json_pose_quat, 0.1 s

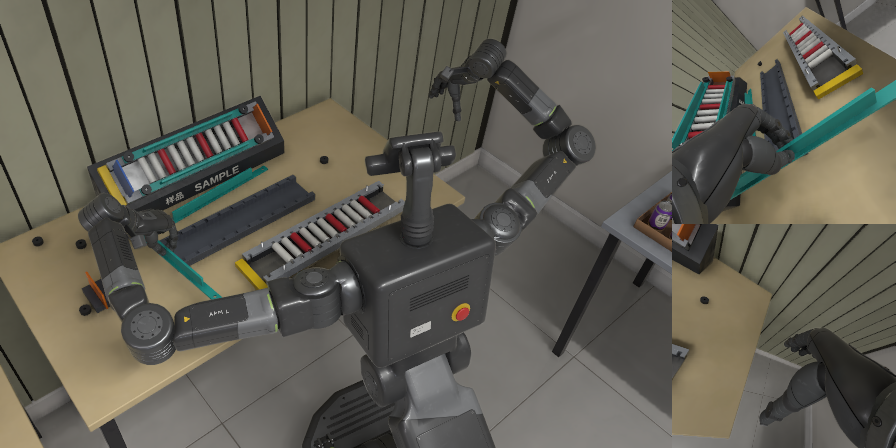R 474 -366 268, 0 0 -100, 100 0 0, 96, tips 15 -12 123, 21 106 124, 4 106 125, -13 107 122, -28 104 102. L 437 442 108, 2 -7 -100, -32 94 -7, 1, tips 15 -39 124, 23 -55 125, 7 -55 126, -10 -41 58, -21 -40 53. Base. Camera -657 584 1260, 61 -34 -71, -46 -89 3
{"right": {"position": [0.474, -0.366, 0.268], "rotation": [0.001, -0.707, -0.707, 0.001], "gripper": 0.096, "thumb": [0.015, -0.012, 0.123], "index": [0.021, 0.106, 0.124], "middle": [0.004, 0.106, 0.125], "ring": [-0.013, 0.107, 0.122], "little": [-0.028, 0.104, 0.102]}, "left": {"position": [0.437, 0.442, 0.108], "rotation": [0.005, -0.163, 0.986, -0.034], "gripper": 0.001, "thumb": [0.015, -0.039, 0.124], "index": [0.023, -0.055, 0.125], "middle": [0.007, -0.055, 0.126], "ring": [-0.010, -0.041, 0.058], "little": [-0.021, -0.040, 0.053]}, "base": [0.000, 0.000, 0.000]}

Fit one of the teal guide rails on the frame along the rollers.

{"right": {"position": [0.473, -0.366, 0.268], "rotation": [0.002, -0.707, -0.707, 0.000]}, "left": {"position": [0.447, 0.388, 0.111], "rotation": [0.011, -0.253, 0.967, -0.036], "gripper": 0.000, "thumb": [0.017, -0.058, 0.117], "index": [0.022, -0.046, 0.122], "middle": [0.006, -0.045, 0.122], "ring": [-0.010, -0.042, 0.056], "little": [-0.021, -0.041, 0.051]}}
